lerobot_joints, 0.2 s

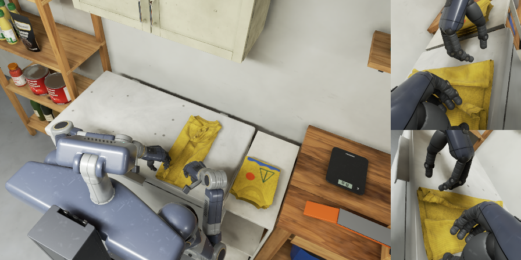R joints 48 30 -46 126 58 -102 -20, 378 -120 65, 6 10 -99, 55 83 12, 30, tips 15 25 124, 21 69 125, 4 69 125, -12 69 121, -28 71 110. L joints 45 70 -86 130 53 -69 35, 367 24 67, 7 -9 -99, -66 74 -11, 29, tips 15 -25 124, 21 -69 125, 4 -69 125, -13 -69 122, -27 -71 109. Torso joints 509. Base. Camera -235 -373 1211, 59 24 -77, 44 -90 5
{"right_j1.pos": 48.4, "right_j2.pos": 29.6, "right_j3.pos": -46.4, "right_j4.pos": 126.2, "right_j5.pos": 58.3, "right_j6.pos": -102.3, "right_j7.pos": -20.1, "right_grip.pos": 31, "right_thumb_x.pos": 15.1, "right_thumb_y.pos": 24.7, "right_thumb_z.pos": 124.1, "right_index_x.pos": 21.0, "right_index_y.pos": 69.3, "right_index_z.pos": 125.0, "right_middle_x.pos": 4.1, "right_middle_y.pos": 69.4, "right_middle_z.pos": 125.0, "right_ring_x.pos": -12.2, "right_ring_y.pos": 69.2, "right_ring_z.pos": 121.1, "right_little_x.pos": -27.7, "right_little_y.pos": 70.9, "right_little_z.pos": 109.5, "left_j1.pos": 44.9, "left_j2.pos": 69.9, "left_j3.pos": -85.7, "left_j4.pos": 129.5, "left_j5.pos": 52.6, "left_j6.pos": -69.2, "left_j7.pos": 34.9, "left_grip.pos": 31, "left_thumb_x.pos": 15.1, "left_thumb_y.pos": -24.6, "left_thumb_z.pos": 124.4, "left_index_x.pos": 21.4, "left_index_y.pos": -68.9, "left_index_z.pos": 125.5, "left_middle_x.pos": 4.1, "left_middle_y.pos": -69.0, "left_middle_z.pos": 125.2, "left_ring_x.pos": -12.7, "left_ring_y.pos": -69.2, "left_ring_z.pos": 121.7, "left_little_x.pos": -27.3, "left_little_y.pos": -71.1, "left_little_z.pos": 109.0, "t1.pos": 508.7, "forward.pos": 0.0, "left.pos": 0.0, "turn_left.pos": 0.0}

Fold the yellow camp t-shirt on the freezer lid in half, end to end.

{"right_j1.pos": 50.6, "right_j2.pos": 25.6, "right_j3.pos": -47.5, "right_j4.pos": 126.1, "right_j5.pos": 56.5, "right_j6.pos": -101.2, "right_j7.pos": -24.1, "right_grip.pos": 31, "right_thumb_x.pos": 15.1, "right_thumb_y.pos": 25.0, "right_thumb_z.pos": 124.0, "right_index_x.pos": 21.0, "right_index_y.pos": 69.1, "right_index_z.pos": 124.9, "right_middle_x.pos": 3.8, "right_middle_y.pos": 69.9, "right_middle_z.pos": 124.9, "right_ring_x.pos": -12.2, "right_ring_y.pos": 69.3, "right_ring_z.pos": 121.1, "right_little_x.pos": -27.7, "right_little_y.pos": 71.1, "right_little_z.pos": 109.5, "left_j1.pos": 47.6, "left_j2.pos": 67.0, "left_j3.pos": -89.4, "left_j4.pos": 129.8, "left_j5.pos": 48.8, "left_j6.pos": -66.6, "left_j7.pos": 33.4, "left_grip.pos": 31, "left_thumb_x.pos": 15.1, "left_thumb_y.pos": -24.3, "left_thumb_z.pos": 124.5, "left_index_x.pos": 20.6, "left_index_y.pos": -69.6, "left_index_z.pos": 125.1, "left_middle_x.pos": 4.4, "left_middle_y.pos": -69.3, "left_middle_z.pos": 124.6, "left_ring_x.pos": -12.1, "left_ring_y.pos": -69.8, "left_ring_z.pos": 122.1, "left_little_x.pos": -27.6, "left_little_y.pos": -71.6, "left_little_z.pos": 109.8, "t1.pos": 508.7, "forward.pos": -0.1, "left.pos": 0.0, "turn_left.pos": 0.0}
